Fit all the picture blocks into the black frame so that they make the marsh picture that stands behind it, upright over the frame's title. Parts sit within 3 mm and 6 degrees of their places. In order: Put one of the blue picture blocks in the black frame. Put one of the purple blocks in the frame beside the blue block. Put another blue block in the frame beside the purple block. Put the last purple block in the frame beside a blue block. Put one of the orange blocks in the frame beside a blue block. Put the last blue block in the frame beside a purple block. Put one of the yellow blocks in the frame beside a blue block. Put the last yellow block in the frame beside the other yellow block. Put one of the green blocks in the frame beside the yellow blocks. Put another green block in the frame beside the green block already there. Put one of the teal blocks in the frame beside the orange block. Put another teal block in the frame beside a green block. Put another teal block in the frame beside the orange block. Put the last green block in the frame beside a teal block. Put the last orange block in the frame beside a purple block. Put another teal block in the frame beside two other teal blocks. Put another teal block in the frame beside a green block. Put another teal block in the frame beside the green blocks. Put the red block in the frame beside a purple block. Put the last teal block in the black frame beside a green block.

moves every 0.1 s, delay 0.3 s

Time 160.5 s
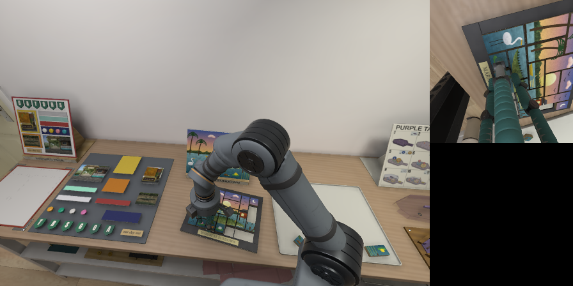C542 R489683338500600500479500598041e518563317

hold
hold
hold
R500493500500501500500
R503486499500502500503
R519485497500504500500
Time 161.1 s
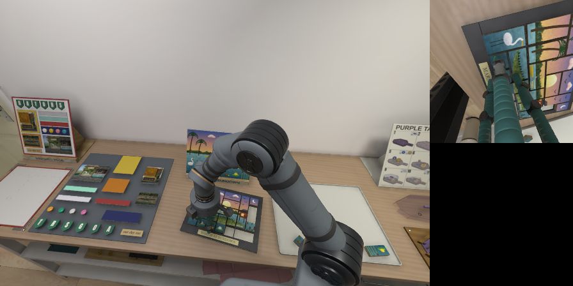C542 R489684338500600500478500598047e517563317

R537487495500507500500
R553491492500510500500
R562496490500512500500
R565499490500513500500
R565500490500514500500
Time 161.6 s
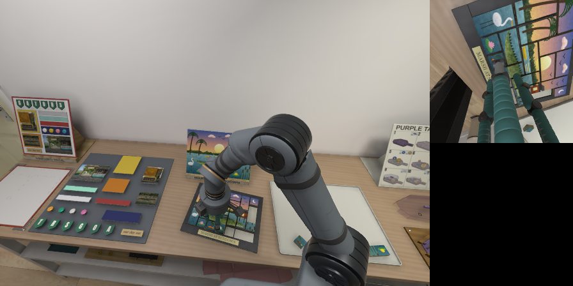C542 R500677336500600500486500599050e525558314

R565500490499515499500
R566500490499515499500e545496485
R566500490499514499500
R566500489500514499500
R561501491500514499500
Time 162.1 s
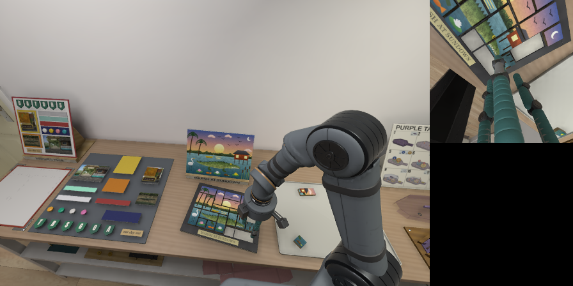C542 R535677330499600500512500599050e548551307

R556503493500513499500e536504483
R547506494500511499500e530508486
R536508494500509499500
R520510498500506499500
R507511501
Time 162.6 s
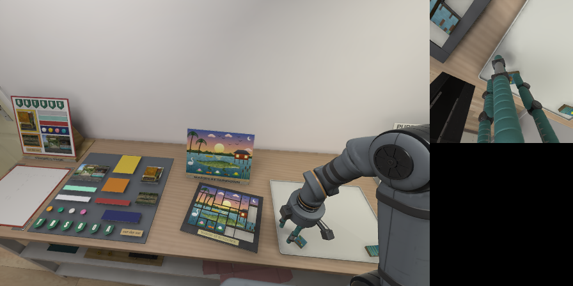C542 R567677324499600500537500593050e570550298

R501507500
hold
R500500500
hold
hold
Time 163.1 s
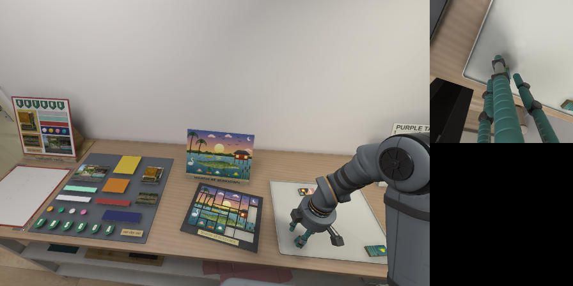C542 R575682323500600500543500590050e576554299

hold
R500505500
R500509501
R500508501
R500505500
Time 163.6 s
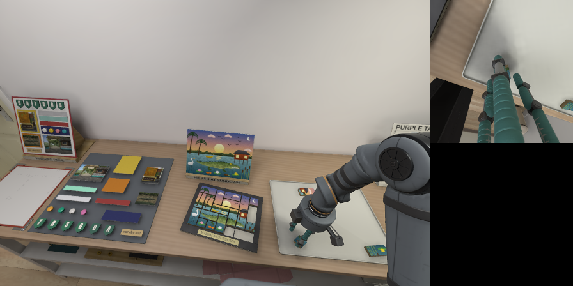C542 R575682323500600500543500590050e576554299

hold
hold
hold
R500500501500500500488
hold
